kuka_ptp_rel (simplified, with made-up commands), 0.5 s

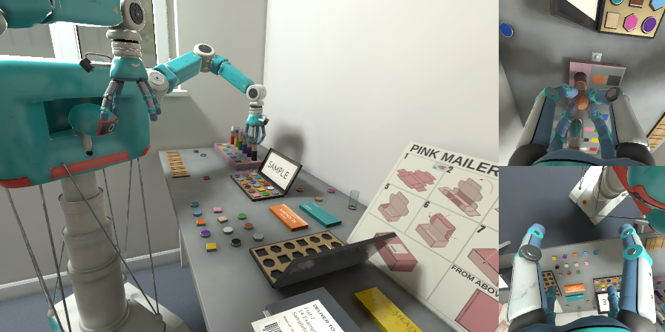R joints 111 26 -63 105 112 -95 16, 288 24 306, 0 0 -100, 0 100 0, 126, tips 0 -73 123, 72 0 123, 0 72 123, -72 0 123. L joints 44 118 -70 104 -70 61 -79, 286 619 123, -1 1 -100, 26 -96 -1, 19, tips 0 16 122, 17 0 122, 0 -17 122, -16 0 122. Torso joints 388. Base. Camera 863 -368 402, -49 81 -33, 85 53 4

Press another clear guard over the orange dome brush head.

R: PTP_REL {A1 -0.08, A2 0.32, A3 0.12, A4 0.53, A5 0.04, A6 0.08, A7 0.22}
L: PTP_REL {A1 0.80, A2 2.09, A3 1.47, A4 0.57, A5 0.27, A6 1.17, A7 0.90}
L: GRIP(4.7)
